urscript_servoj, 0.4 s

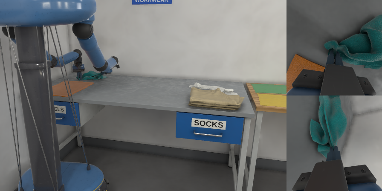R joints 3 40 51 47 -60 -153, 783 -114 831, 56 60 -58, 39 42 82, 2. L joints -16 43 56 -6 -87 30, 701 66 798, 22 5 -97, 25 -97 1, 7. Torso joints 577. Base. Camera -1406 -751 1319, 95 12 -30, 13 -99 0
servoj([0.0552, 0.7022, 0.8954, 0.8177, -1.0413, -2.6734]) # right
rq_move(248) # right
servoj([-0.2729, 0.7560, 0.9690, -0.1050, -1.5264, 0.5188]) # left
rq_move(236) # left
set_torso([0.577])
set_base([0.000, 0.000, 0.0000])

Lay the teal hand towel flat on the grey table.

servoj([0.0373, 0.6269, 1.1713, 0.6541, -1.1194, -2.3894]) # right
rq_move(252) # right
servoj([-0.2741, 0.7358, 1.1542, -0.1224, -1.6231, 0.4444]) # left
rq_move(241) # left
set_base([0.000, 0.000, 0.0001])
